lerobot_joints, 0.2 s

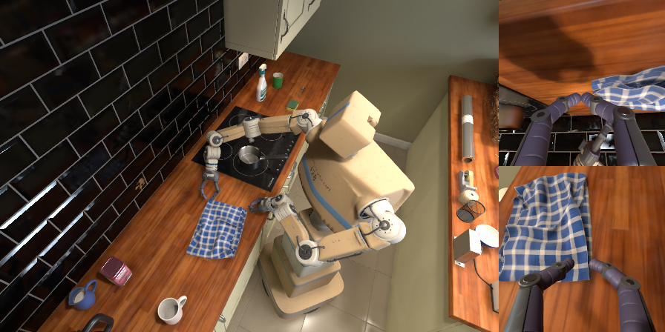R joints 57 39 -51 54 -67 5 131, 527 -282 969, 30 57 -76, 79 -60 -14, 21, tips 0 -19 146, 0 19 147. L joints 50 -7 -91 86 -26 -55 -9, 330 -176 949, 43 -55 -72, 79 62 0, 0, tips 0 7 145, 0 -8 146. Torso joints 630. Camera 625 515 2165, -24 -60 -77, -94 34 3
{"right_j1.pos": 57.4, "right_j2.pos": 39.3, "right_j3.pos": -51.0, "right_j4.pos": 54.2, "right_j5.pos": -66.8, "right_j6.pos": 5.3, "right_j7.pos": 130.9, "right_grip.pos": 17, "right_thumb_x.pos": 0.0, "right_thumb_y.pos": -19.0, "right_thumb_z.pos": 145.7, "right_index_x.pos": 0.0, "right_index_y.pos": 18.6, "right_index_z.pos": 146.6, "left_j1.pos": 49.6, "left_j2.pos": -7.0, "left_j3.pos": -91.0, "left_j4.pos": 85.7, "left_j5.pos": -26.4, "left_j6.pos": -54.9, "left_j7.pos": -8.9, "left_grip.pos": 0, "left_thumb_x.pos": 0.0, "left_thumb_y.pos": 7.1, "left_thumb_z.pos": 145.1, "left_index_x.pos": 0.0, "left_index_y.pos": -8.4, "left_index_z.pos": 145.9, "t1.pos": 629.9}

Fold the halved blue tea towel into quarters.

{"right_j1.pos": 57.4, "right_j2.pos": 39.3, "right_j3.pos": -51.0, "right_j4.pos": 54.2, "right_j5.pos": -66.7, "right_j6.pos": 5.3, "right_j7.pos": 130.9, "right_grip.pos": 17, "right_thumb_x.pos": 0.0, "right_thumb_y.pos": -19.0, "right_thumb_z.pos": 145.7, "right_index_x.pos": 0.0, "right_index_y.pos": 18.5, "right_index_z.pos": 146.6, "left_j1.pos": 52.4, "left_j2.pos": -5.4, "left_j3.pos": -88.9, "left_j4.pos": 83.4, "left_j5.pos": -30.6, "left_j6.pos": -45.1, "left_j7.pos": -12.4, "left_grip.pos": 21, "left_thumb_x.pos": 0.0, "left_thumb_y.pos": 23.1, "left_thumb_z.pos": 146.1, "left_index_x.pos": 0.0, "left_index_y.pos": -22.4, "left_index_z.pos": 146.9, "t1.pos": 629.9}
